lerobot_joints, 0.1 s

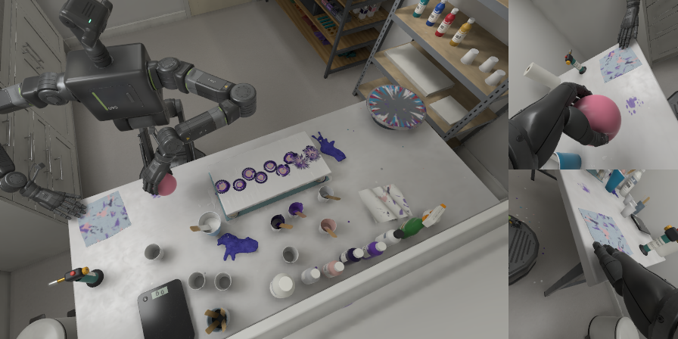R joints 1 85 -30 107 115 -34 -67, 338 -366 -14, 3 2 -100, 51 86 3, 29, tips 56 104 74, 26 143 97, 5 154 101, -17 145 98, -40 123 85. L joints 97 55 -91 125 83 -54 14, 402 110 186, 0 0 -100, -53 85 0, 74, tips 16 0 125, 21 -89 125, 4 -90 125, -13 -86 122, -28 -86 109. Torso joints 256. Base. Camera 890 395 1097, -46 9 -89, 19 98 0
{"right_j1.pos": 0.6, "right_j2.pos": 85.0, "right_j3.pos": -30.1, "right_j4.pos": 106.8, "right_j5.pos": 115.3, "right_j6.pos": -33.7, "right_j7.pos": -67.2, "right_grip.pos": 30, "right_thumb_x.pos": 55.6, "right_thumb_y.pos": 104.1, "right_thumb_z.pos": 73.9, "right_index_x.pos": 26.3, "right_index_y.pos": 143.1, "right_index_z.pos": 97.3, "right_middle_x.pos": 4.8, "right_middle_y.pos": 153.6, "right_middle_z.pos": 101.3, "right_ring_x.pos": -17.4, "right_ring_y.pos": 145.0, "right_ring_z.pos": 97.6, "right_little_x.pos": -39.7, "right_little_y.pos": 122.9, "right_little_z.pos": 85.2, "left_j1.pos": 96.5, "left_j2.pos": 55.3, "left_j3.pos": -91.3, "left_j4.pos": 124.5, "left_j5.pos": 83.1, "left_j6.pos": -53.8, "left_j7.pos": 14.0, "left_grip.pos": 77, "left_thumb_x.pos": 15.7, "left_thumb_y.pos": -0.1, "left_thumb_z.pos": 124.5, "left_index_x.pos": 20.7, "left_index_y.pos": -88.8, "left_index_z.pos": 125.2, "left_middle_x.pos": 3.9, "left_middle_y.pos": -89.6, "left_middle_z.pos": 125.5, "left_ring_x.pos": -13.1, "left_ring_y.pos": -86.2, "left_ring_z.pos": 121.8, "left_little_x.pos": -27.5, "left_little_y.pos": -85.9, "left_little_z.pos": 109.1, "t1.pos": 256.2, "forward.pos": 0.0, "left.pos": 0.0, "turn_left.pos": 0.0}

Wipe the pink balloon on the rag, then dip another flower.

{"right_j1.pos": 1.5, "right_j2.pos": 84.8, "right_j3.pos": -30.7, "right_j4.pos": 107.0, "right_j5.pos": 111.8, "right_j6.pos": -35.1, "right_j7.pos": -64.0, "right_grip.pos": 15, "right_thumb_x.pos": 55.5, "right_thumb_y.pos": 104.1, "right_thumb_z.pos": 74.0, "right_index_x.pos": 26.3, "right_index_y.pos": 143.1, "right_index_z.pos": 97.2, "right_middle_x.pos": 6.1, "right_middle_y.pos": 143.4, "right_middle_z.pos": 112.6, "right_ring_x.pos": -17.4, "right_ring_y.pos": 144.9, "right_ring_z.pos": 97.8, "right_little_x.pos": -39.6, "right_little_y.pos": 123.0, "right_little_z.pos": 85.1, "left_j1.pos": 96.2, "left_j2.pos": 40.9, "left_j3.pos": -90.8, "left_j4.pos": 117.9, "left_j5.pos": 84.5, "left_j6.pos": -53.6, "left_j7.pos": 11.9, "left_grip.pos": 62, "left_thumb_x.pos": 15.5, "left_thumb_y.pos": -6.7, "left_thumb_z.pos": 125.2, "left_index_x.pos": 20.8, "left_index_y.pos": -86.2, "left_index_z.pos": 126.0, "left_middle_x.pos": 3.9, "left_middle_y.pos": -87.5, "left_middle_z.pos": 125.4, "left_ring_x.pos": -12.9, "left_ring_y.pos": -83.9, "left_ring_z.pos": 121.7, "left_little_x.pos": -27.5, "left_little_y.pos": -86.0, "left_little_z.pos": 109.1, "t1.pos": 255.5, "forward.pos": 0.0, "left.pos": 0.0, "turn_left.pos": 0.0}
